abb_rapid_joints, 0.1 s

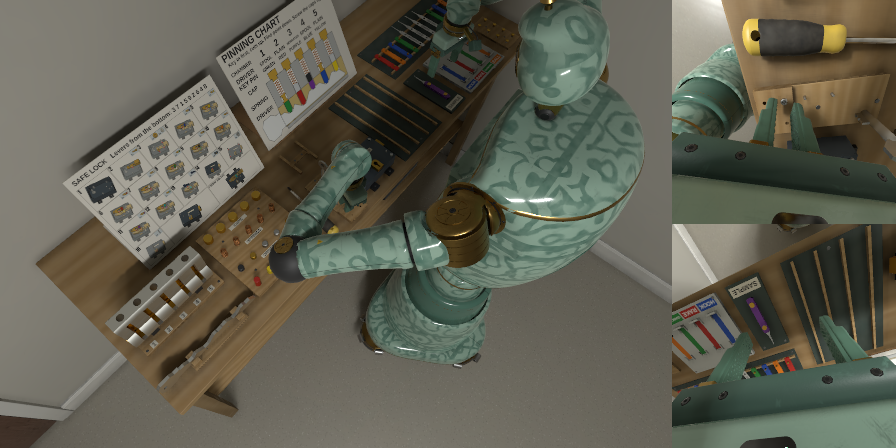R joints 119 69 -118 126 -116 97 -144, 370 -306 1048, 0 0 -100, 17 99 0, 83. L joints 68 44 -90 124 96 -104 3, 343 158 905, 0 0 -100, 93 -36 0, 18. Torso joints 378. Base. Camera 28 653 1950, 25 -37 -89, -78 -63 4
T_ROB_R: MoveAbsJ [118.8,68.5,-117.6,126.3,-115.8,97.0,-144.1], vmax, fine, tool0;
T_ROB_R: g_MoveTo 82.9;
T_ROB_L: MoveAbsJ [68.4,43.7,-89.8,123.9,96.0,-103.9,2.6], vmax, fine, tool0;
T_ROB_L: g_MoveTo 17.9;
Set_torso [377.8];
Set_base [0.0,0.0,0.0];

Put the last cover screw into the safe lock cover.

T_ROB_L: MoveAbsJ [68.2,43.6,-89.9,123.7,95.7,-103.7,2.3], vmax, fine, tool0;
